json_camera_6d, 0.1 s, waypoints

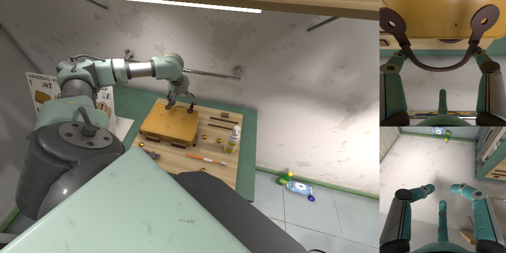R 527 113 253, 31 4 95, -76 -58 27, 38, tips 0 -27 147, 23 13 146, -23 13 146. L -35 -157 808, 12 22 97, -95 29 5, 136, tips 0 70 151, 61 -45 147, -71 -41 146. Base. Head 42 53. Camera 696, 0 -60 -80
{"right": {"position": [0.527, 0.113, 0.253], "rotation": [-0.567, 0.811, 0.145, -0.764, -0.584, 0.274], "gripper": 0.038, "thumb": [0.000, -0.027, 0.147], "index": [0.023, 0.013, 0.146], "middle": [-0.023, 0.013, 0.146]}, "left": {"position": [-0.035, -0.157, 0.808], "rotation": [0.273, 0.931, -0.244, -0.954, 0.294, 0.053], "gripper": 0.136, "thumb": [0.000, 0.070, 0.151], "index": [0.061, -0.045, 0.147], "middle": [-0.071, -0.041, 0.146]}, "base": [0.000, 0.000, 0.000], "head": [0.736, 0.924]}

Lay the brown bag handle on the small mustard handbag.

{"right": {"position": [0.527, 0.113, 0.253], "rotation": [-0.568, 0.810, 0.145, -0.764, -0.584, 0.274], "gripper": 0.037, "thumb": [0.000, -0.028, 0.147], "index": [0.022, 0.014, 0.146], "middle": [-0.022, 0.013, 0.146]}, "left": {"position": [-0.051, -0.156, 0.815], "rotation": [0.268, 0.933, -0.239, -0.956, 0.288, 0.053], "gripper": 0.122, "thumb": [0.000, 0.051, 0.153], "index": [0.046, -0.026, 0.151], "middle": [-0.071, -0.041, 0.146]}, "base": [0.000, 0.000, 0.000], "head": [0.734, 0.924]}
